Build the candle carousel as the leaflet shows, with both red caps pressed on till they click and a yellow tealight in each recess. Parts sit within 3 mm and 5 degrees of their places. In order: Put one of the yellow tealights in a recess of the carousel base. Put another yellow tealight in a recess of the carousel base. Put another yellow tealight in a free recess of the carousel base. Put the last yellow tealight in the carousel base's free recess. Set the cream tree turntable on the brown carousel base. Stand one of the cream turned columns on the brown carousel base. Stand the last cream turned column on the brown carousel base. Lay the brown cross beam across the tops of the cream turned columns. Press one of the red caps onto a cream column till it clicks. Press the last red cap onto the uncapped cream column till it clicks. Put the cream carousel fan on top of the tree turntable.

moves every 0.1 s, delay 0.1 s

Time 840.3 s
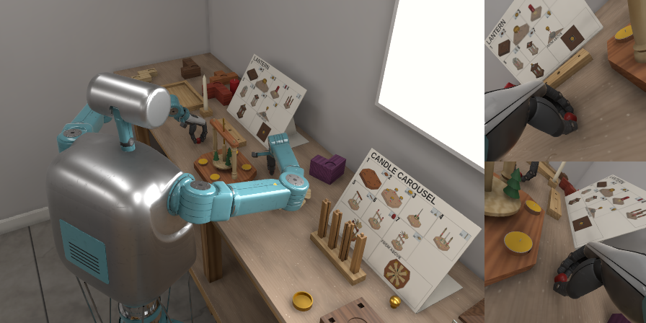C536 R533766604500600500505500600015t515531625i524562626m507562625e538714508 L456766659500600500420500440015t516470625i524440626m506439626e371703617

Rt500508498i499498499m499498499 Lt500489498i499502499m500507499
Rt501513496i499497498m499496497 Lt501488498
Rt501515495i499495498m499494497 Lt501488497i499504498m500506497
R500500500t501513496i499494498 Lm499507497
R500498500i499493498m500493497 L500498500t500489497
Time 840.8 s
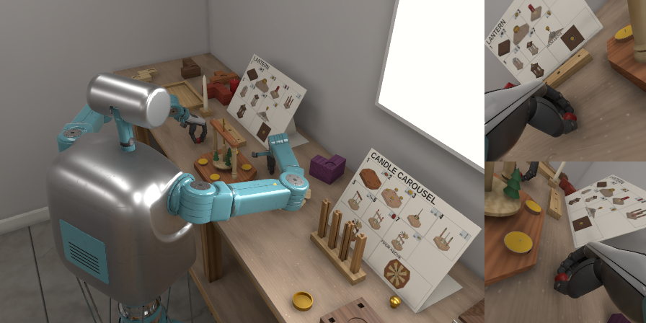C536 R533766604500600500505500600012t516533624i524561625m506561625e538714508 L456766659500600500420500440013t516468625i524441626m507440626e371703617

R500488500 L500489500
R500477500 L500478500m500507497e498487501
R498471499 L501471498
R495469497500500501500 L503469495
R489467494 L506468489
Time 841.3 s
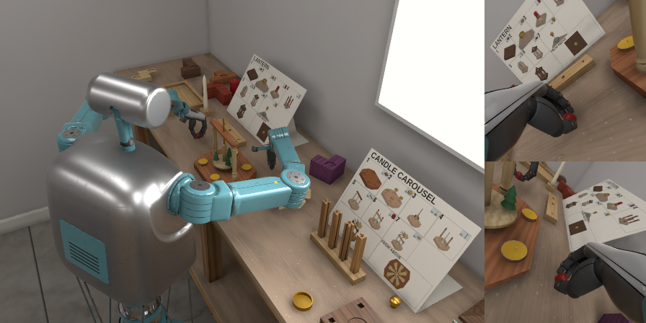C536 R533760604500600500505500600012t516534624i524560625m506561625e539710508 L456760659500600500420500440012t516468625i524441625m506440626e371699617

R482466490 L510466483
R476464487 L513463477
R473461485 L516460474e507477499
R472459485 L516459473
R471459485 L516459473
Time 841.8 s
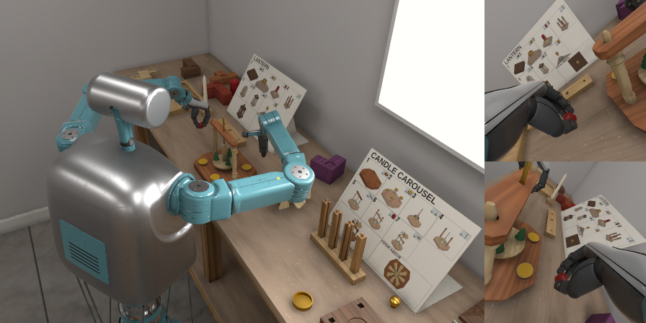C536 R522739598500600500505500600012t516534624i524560625m506561625e542702505 L462739649500600500420500440012t516468625i524442625m506440626e371690617

R471459484 L516460472
R471460484 L516460473
R468463485 L518462471
R466468485e497489507 L519468470e519478493
R469479487e495485508 L518480473
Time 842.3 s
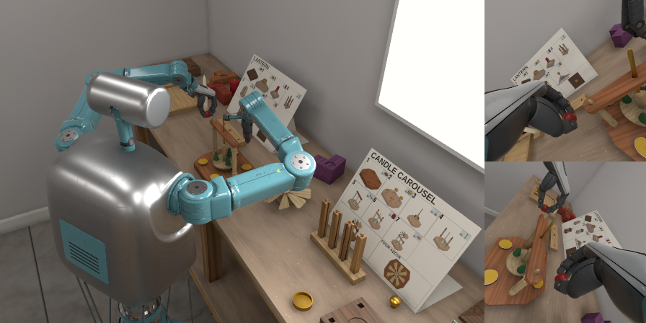C536 R508720591500600500505500600012t516534624i524560625m506561625e541692506 L469720636500600500420500440012t516468625i524442625m506440626e378679615

R474491491 L516491478
R485497496 L509497488
L503500496
R500500500 L500500500500500500500t499489497i499503499m500508496
hold
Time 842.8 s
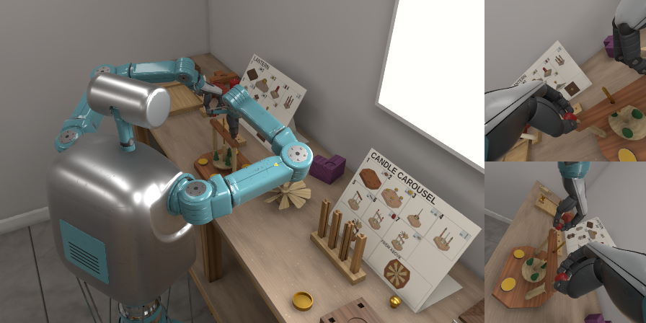C536 R496712586500600500505500600012t516534624i524560625m506561625e540688509 L476712625500600500420500440012t516468625i524442625m506440626e384674613

hold
hold
Rt499512496
hold
hold
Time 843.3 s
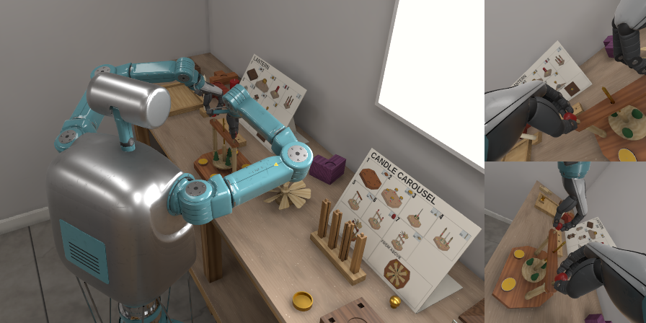C536 R496712586500600500505500600011t515534624i524560625m506561625e540688509 L476712625500600500420500440012t516468625i524441625m507440626e384674613

R500503499 L501504500
R500507499 L501508500
R500509500 L501509499
R500509500 L500508500
R500509500 L500509500
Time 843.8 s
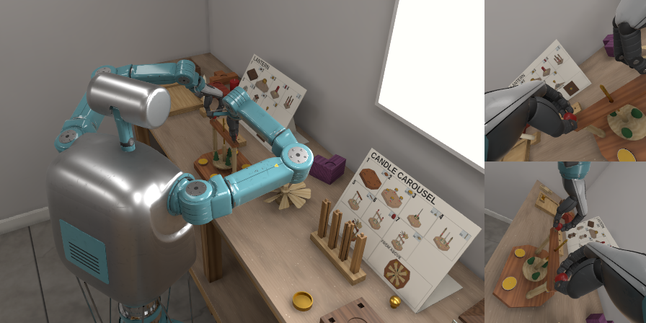C536 R496714586499600500505500600011t514534624i524560625m506561625e540689509 L477715624500600500420500440012t516468625i524441625m507440626e384675613

R500509500 L500509500
R500509500 L500509500
R500508500 L500508500
R500506500t502512496 L500507500
Lt499487496m499509496
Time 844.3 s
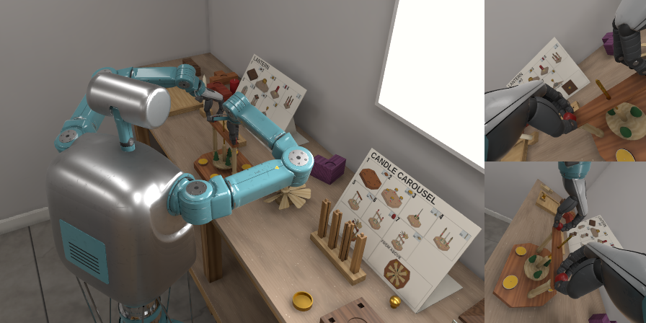C536 R496718586500600501505499600011t514534624i524559625m506561625e540691508 L477718624500600500420500440012t516469625i523442625m507441625e384677614

L500506501t500486496i500504499
Lt500485496m499510496
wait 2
R501501500 L500501501
R500497500 L500498501
R500497500 L500498500
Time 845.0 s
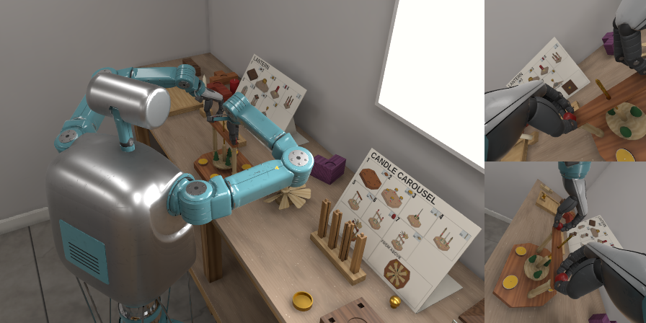C536 R496718586500600500505500600011t515534624i524559625m506561625e540691508 L477718624500600500420500440012t516468625i524442625m507441625e384677614

Lt499487496i499503499m499509496
Lt499490497i499502499m499508497
L500499500
Lt499489497
hold
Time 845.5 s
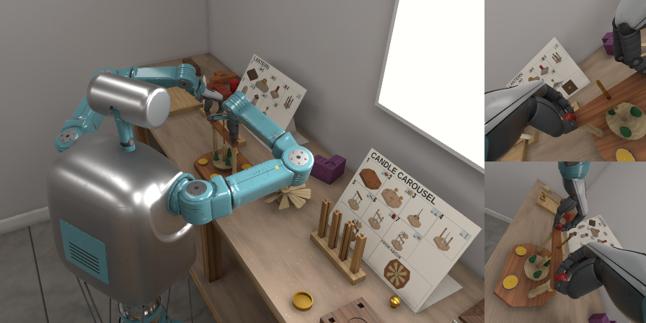C536 R496718586500600500505500600011t515534624i524559625m506561625e540691508 L477718624500600500420500440012t516469625i524442625m506441625e384677614

hold
R500501500 L500501500
R500503500t501509498i499495499m500495499 L500503500t499492498i500502500m500506498
Rt500503499i499498499m500498499 Lt500497499i500501500m500502499
Rt500499500i500501500m500501500 Lt500501500i500499500m500499500
Rt500499500m500502500 Lt500501500i500498500
Rt500499500i500502500m500502500 Lt500502500i500497500m500498500
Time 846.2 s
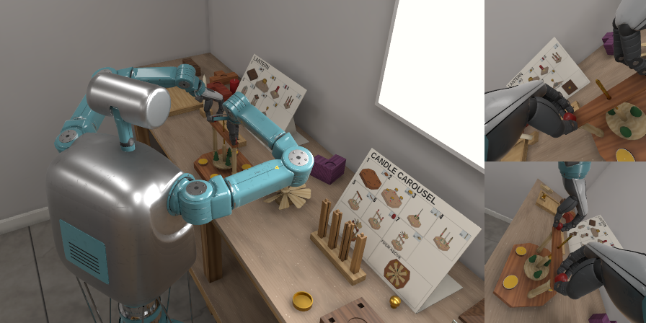C536 R496718586500600500505500600014t515532624i524560625m506562625e540691508 L477718624500600500420500440015t516470625i524441625m506440625e384677614

Rt500498500i500503500m500503500 Lt500502500i500497500m500498500
Rt500494500i500507500m500506500 Lt500505500i500494500m500494500
Rt500491500i500510500m500509500 Lt500508500i500490500m500490500
Rt500493500m500506500 Lt500506499m500492500
Ri500504500
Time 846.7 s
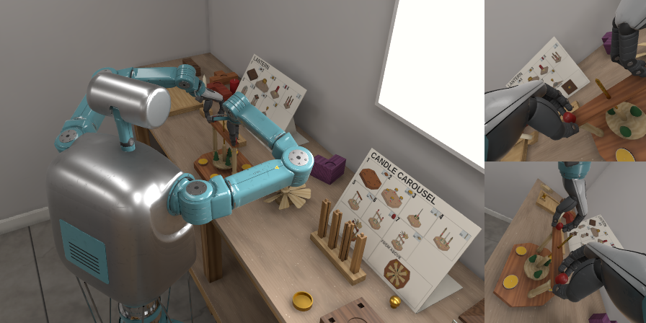C536 R496718586500600500505500600029t515525624i524569625m506570625e540691508 L477719624500600500420500440030t516476625i524432625m506431625e384677614

hold
Lt499500500
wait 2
R500488500 L500487500
R502476500 L498474500
R510472499500503500500 L490470497
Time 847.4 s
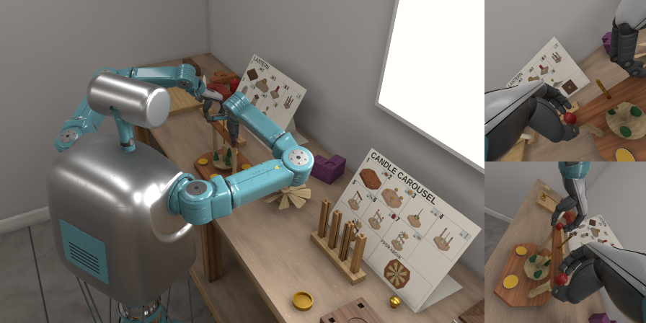C536 R496717586499600500505500600033t515523624i524571625m506571625e540690508 L477717625500600500420500440034t515478624i524429625m506429625e384677614

R520478498500506499500 L478474495e481486498
R528494494500509500500 L463481492e467488499
R533511489500511500500 L452488489
R535524484500514500500 L447492487
R536530480500515499500 L448493488
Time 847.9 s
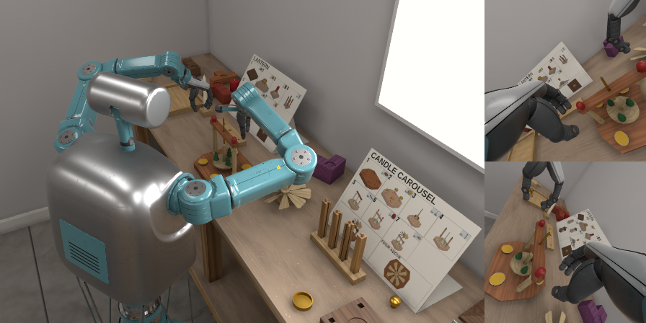C536 R507710583500600500517500599033t515523624i524571625m506571625e542687503 L462705622500600500420501440034t515478624i524429625m506429625e371671613

R537532479500515499500 L456494490
R537533479500515500500 L468495492
R537533479500515500500 L483498496
R536533478500515500500
R536532479500515500500
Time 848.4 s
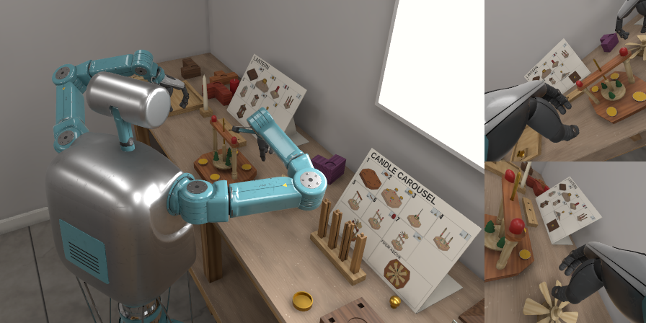C536 R526727572500600501543499590033t515523624i524571625m506571625e547696485 L442702617501600500420501440034t515478624i524429625m506429625e352673611

R535531480500514500500 L500500500
R529526483499512499500
R521519487499509499500
R512511493
hold
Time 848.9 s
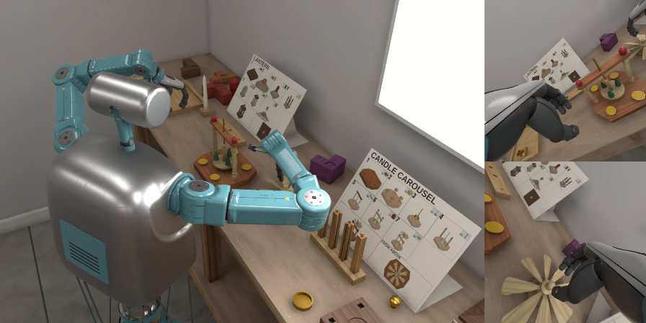C536 R542741562501600500563500578033t515523624i524571625m506571625e548701473 L442702617500600500420500440034t515478624i524429625m506429625e352673611

R500500500500500500500
hold
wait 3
R498507502500501500500
R496515504501501501500
R496518503
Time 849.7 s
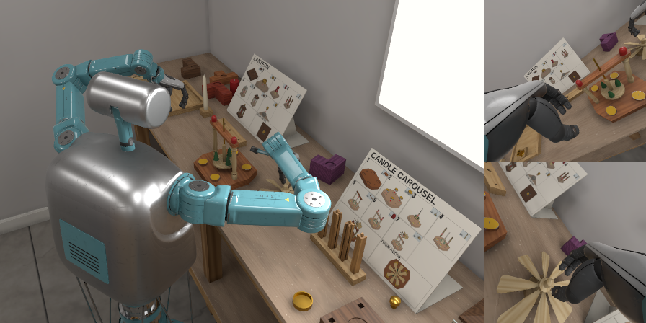C536 R543743562500600500564500577033t515523624i524571625m506571625e548701472 L442702617500600500420500440034t515478624i524429625m506429625e352673611

R498516501
R499515500
R500514500
R500509500
hold
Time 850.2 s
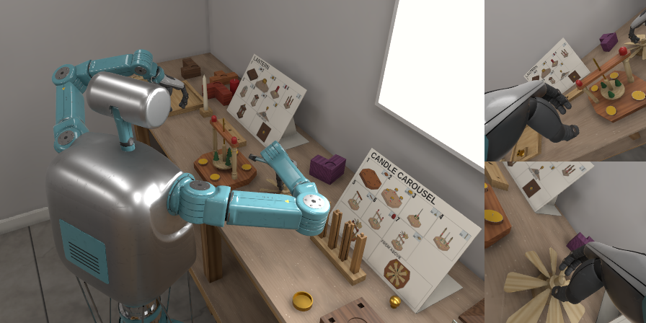C536 R542752563500600501564500577033t515523624i524571625m506571625e547704473 L442702617500600500420500440034t515478624i524429625m506429625e352673611

hold
Rt500504500i500498500m500498500
Rt500506500i500496500m500496500
hold
Rt500505500i500496500m500496500
Rt500504500i500496500m500496500
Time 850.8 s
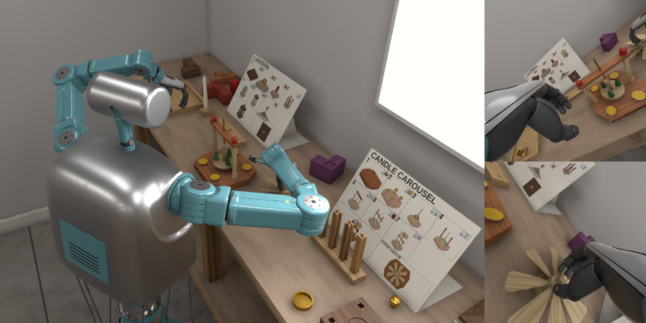C536 R542753563500600501564500577024t515528624i524568625m506568625e547705473 L442702617500600500420500440034t515478624i524429625m506429625e352673611

Rt500504500i500496500m500496500
Rt500504500i500496500m500496500
Rt500504500i500496500m500496500
Rt500504500i500496500m500496500
Rt500499500i500496500m500501500
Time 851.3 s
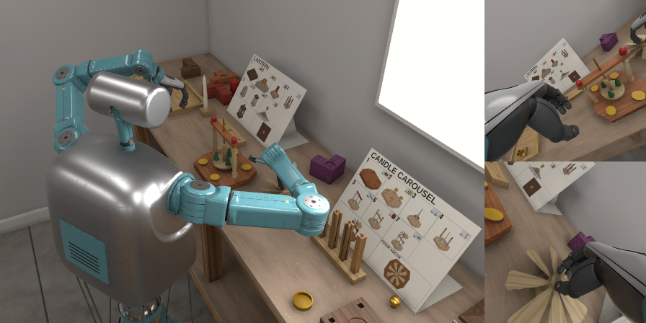C536 R542753563500600501564500577014t515533624i524562625m506562625e547705473 L442702617500600500420500440034t515478624i524429625m506429625e352673611

Ri499495500m500501500
Ri499495500
Ri500495500
Ri500495500
Ri500495500
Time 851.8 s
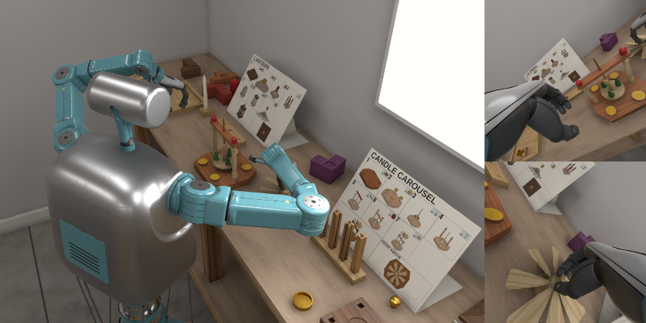C536 R542753563500600501564500577012t515532625i524555626m506563625e547705473 L442702617500600500420500440034t515478624i524429625m506429625e352673611

R500498500t500504499i499499499m500498499
R500488500t501508498i499498498m500496499
R500477500i499499499
R499470501
R497468503t500503499
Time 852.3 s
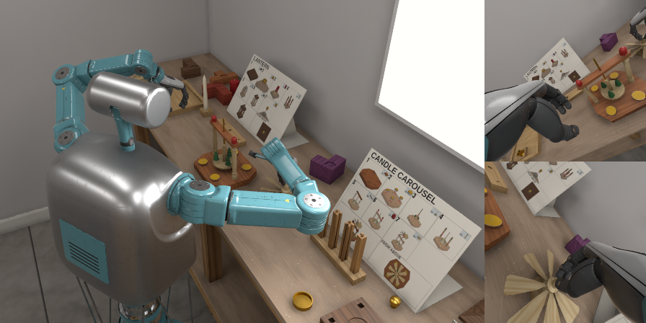C536 R542746563500600501564499577002t516538623i523552624m506559624e547703473 L442702617500600500420500440034t515478624i524429625m506429625e352673611

R493467508499497500500t500503499i500498499m500499499e501486512
R488466512500493499500t499499502i501499501m500497501
R484462516500491499500i501499501
R481457518500491500500t499500501m500497501
R480454520500490500500t500504500m500496500
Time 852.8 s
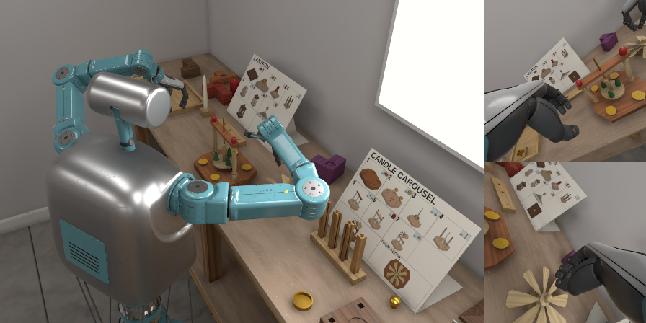C536 R536727569501600501556499583001t515538624i524551626m506557625e548696480 L442702617500600500420500440034t515478624i524429625m506429625e352673611

R480454520500490499500t500505500m500495500
R480455520500490499500m500495500
R478456520500489499500t500504499i499497499m500498499
R474460522500487499500t501509497i498495498m500497498
R469465524500487499500t501513495i498493497m500495497
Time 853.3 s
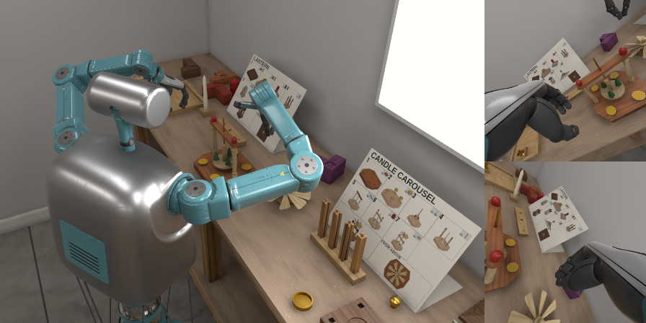C536 R526705578502600501542499591000t515542625i524551626m506552625e545686495 L442702617500600500420500440034t515478624i524429625m506429625e352673611

R464472526501488500500
R460479527501490500500
R456489527501491499500
R454496526501491499500
R454502526500491500500
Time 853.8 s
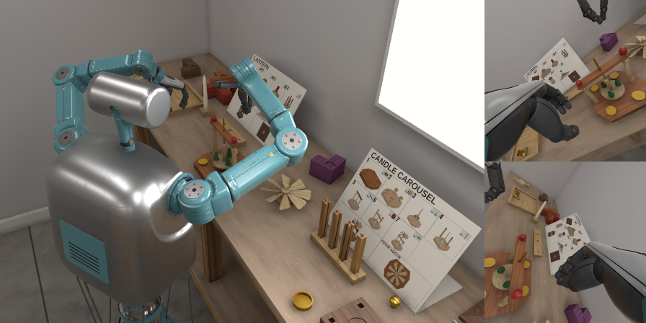C536 R504692594503600502520498598000t515544624i524550625m507551625e535677513 L442702617500600500420500440034t515478624i524429625m506429625e352673611

R456504525500491500500
R463504520501492499500
R472503515501494499500
R485502508501497500500
hold
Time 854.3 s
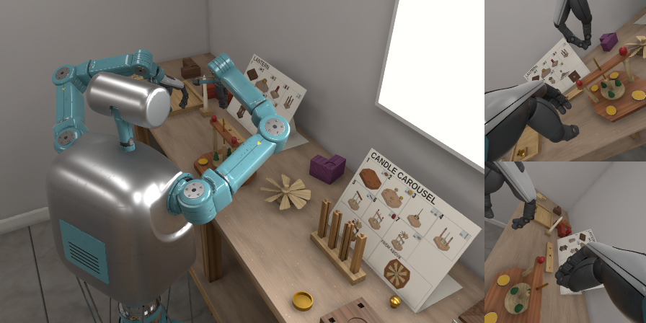C536 R485693605504600502506498600000t515544624i524550625m507551625e524676527 L442702617500600500420500440034t515478624i524429625m506429625e352673611

hold
hold
hold
hold
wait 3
R509506494500502500500t501508496i499497498m499498498
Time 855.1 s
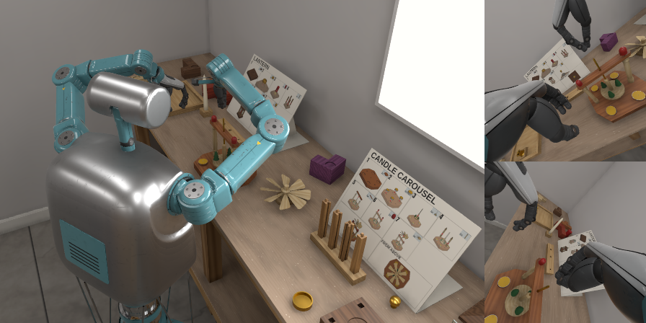C536 R485694605503600503506497600000t515544624i524550625m507551625e524676527 L442702617500600500420500440034t515478624i524429625m506429625e352673611

R519513487500505501500t501496499i501506500m500507500
R528520481500508501500t500483501i501515501m501515501
R533524477499510501500t500479501i500516501m500518501
R535525475499510500500i500515500m500514501
R536526475499510500500i499509500
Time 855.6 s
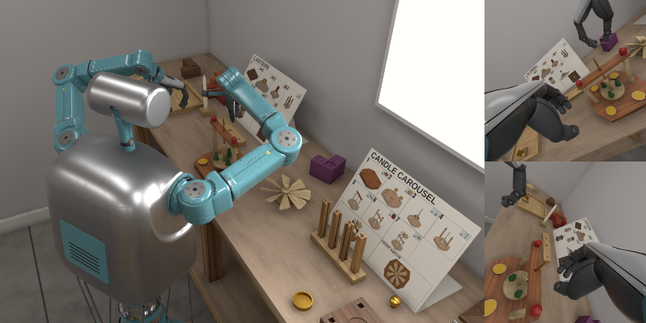C536 R497703596502600502519497598022t515528624i525564626m507567625e532681519 L442702617500600500420500440034t515478624i524429625m506429625e352673611

R536527475499510501500
R535527475499510501500
R534528476499510501500
R534528476499511500500
R534529476499511500500
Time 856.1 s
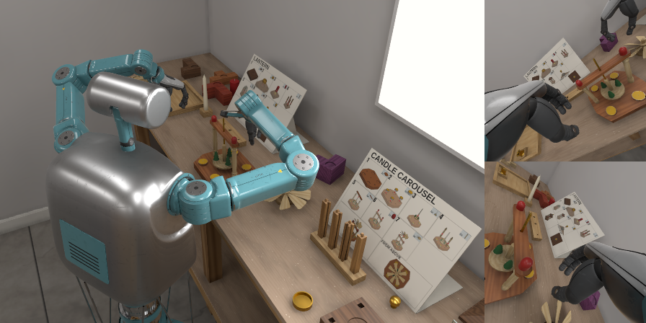C536 R516717583501600501537498593033t515523624i524571626m507571625e543690502 L442702617500600500420500440034t515478624i524429625m506429625e352673611

R533530476500511501500
R533531476500511501500
R532531476499511500500
R532530476499511500500
R531529477500510501500
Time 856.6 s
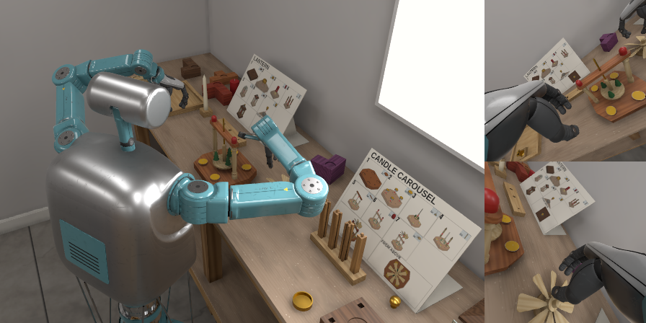C536 R533733569501600500555500584034t515523624i524571626m507571625e547697484 L442702617500600500420500440034t515478624i524429625m506429625e352673611

R525524481500508501500
R518518486499506500500
R510510493499504500500
hold
hold
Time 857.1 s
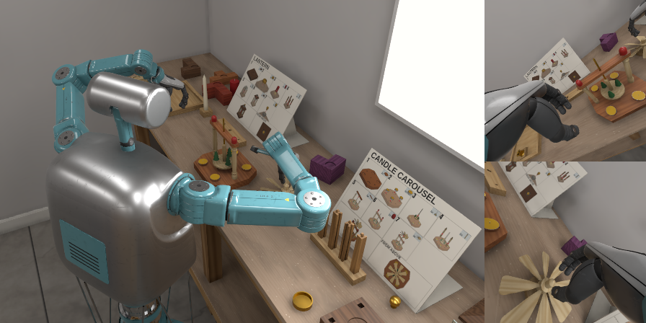C536 R543743562499600500564501577034t515523624i524571626m507571625e548701472 L442702617500600500420500440034t515478624i524429625m506429625e352673611

hold
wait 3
R497507502501500499500
R495514503
R496517502
R499516501
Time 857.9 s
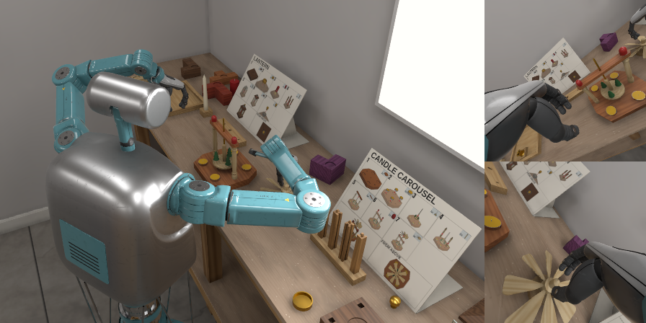C536 R542746563500600500564499577034t515523624i524571626m507571625e548702473 L442702617500600500420500440034t515478624i524429625m506429625e352673611

R499516500
R500514500
R500509500
hold
hold
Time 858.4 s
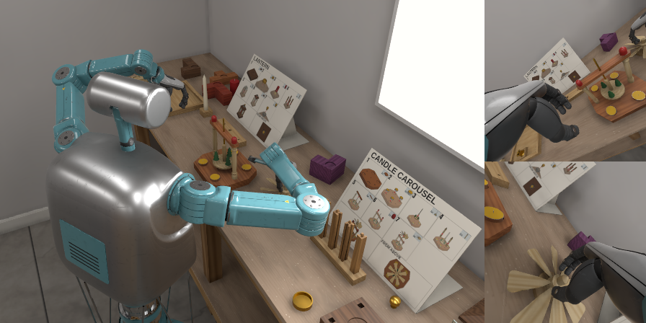C536 R541753563500600500564499577034t515523624i524571626m507571625e547705473 L442702617500600500420500440034t515478624i524429625m506429625e352673611

Rt500502501i500496500m500497500
Rt500504501i500494500m500495500
Rt500505500i500494500m500495500
Rt500506500i500494500m500494500
Rt500506500i500494500m500495500
Rt500505500i500494500m500494500
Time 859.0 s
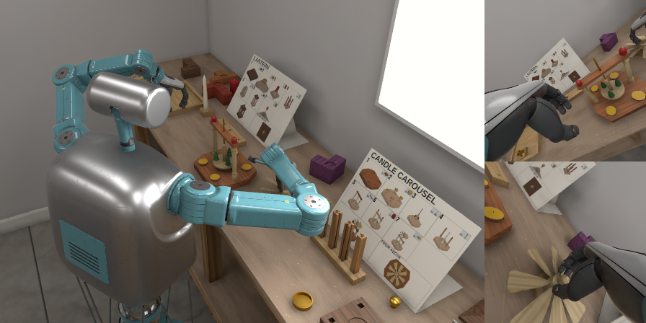C536 R541753563500600500564499577023t515527625i524564626m507566626e547705473 L442702617500600500420500440034t515478624i524429625m506429625e352673611

Rt500505500i500493500m500494500
Rt500506500i500493500m500494500
Rt500501499i500493499m500500499
Rt500503499i500497499m500497499
Rt500508498i499498499m499495498
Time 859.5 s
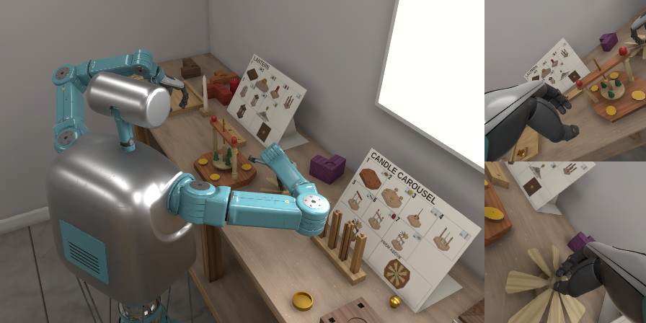C536 R541753563500600500564499577010t515532625i524554626m507561626e547705473 L442702617500600500420500440034t515478624i524429625m506429625e352673611

Rt501513496i499497498m499492497
Rt500509498i499498499m499494498
Rt500506498m500495498
Rt500501499i500500501m500498499
Rt500499500i500501500m500501500
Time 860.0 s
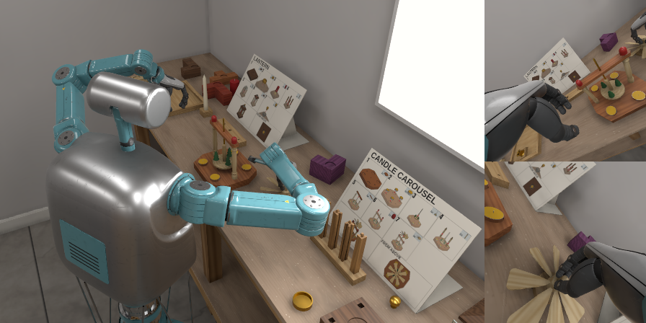C536 R541753563500600500564499577008t516534624i523553625m506561626e547705473 L442702617500600500420500440034t515478624i524429625m506429625e352673611

Rt500498500i500502500
Rt500498500i500503500m500502500
Rt500497500i500504500m500502500
Rt500495500i500508500m500505499
Rt500490500i500515500m500510499
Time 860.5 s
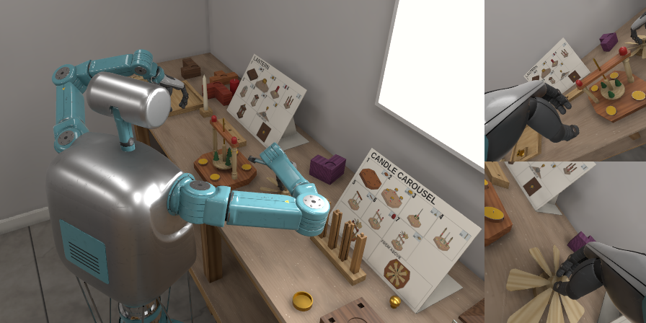C536 R541753563500600500564499577013t516531624i523555625m506562626e547705473 L442702617500600500420500440034t515478624i524429625m506429625e352673611

Rt500492500m500508499
Rt500495500
Ri500504500m500501500
hold
hold
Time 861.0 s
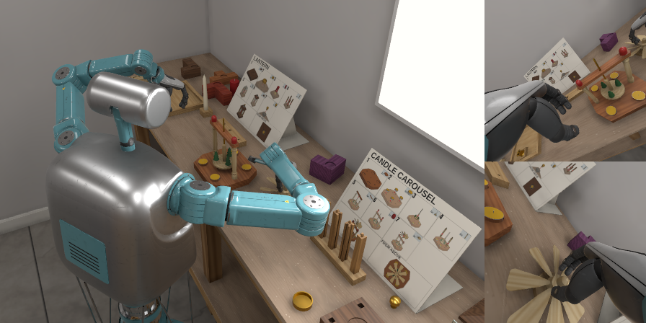C536 R541753563500600500564499577035t515522624i523571625m506572625e547705473 L442702617500600500420500440034t515478624i524429625m506429625e352673611

Rt500501500
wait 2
R501491500
R501481499e501490500
R501478499e501488500
R501481499
R501488499
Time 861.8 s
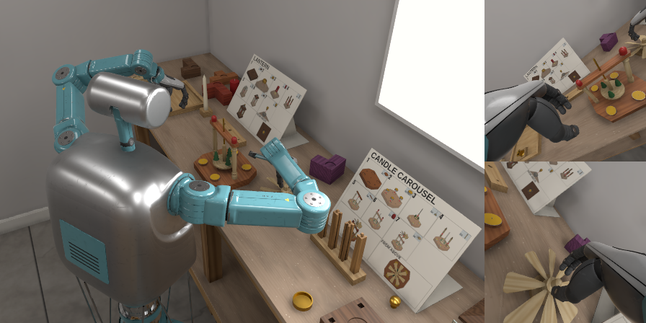C536 R542747562501600500564499577034t516523624i523572625m506572625e548702473 L442702617500600500420500440034t515478624i524429625m506429625e352673611

hold
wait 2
Rt499499500i500501501m500499500
Rt499492501i499510502m499492496
Rt499479502i496522502m499478479
Rt501474500i495525499m500473459
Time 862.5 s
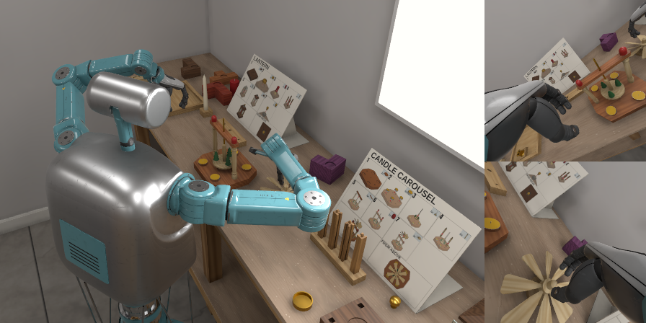C536 R542744562500600500564499577036t515521625i523574626m506570624e548701473 L442702617500600500420500440034t515478624i524429625m506429625e352673611

Rt501474497i493523496m500481459
hold
Rm501500488
Rm501501494
hold
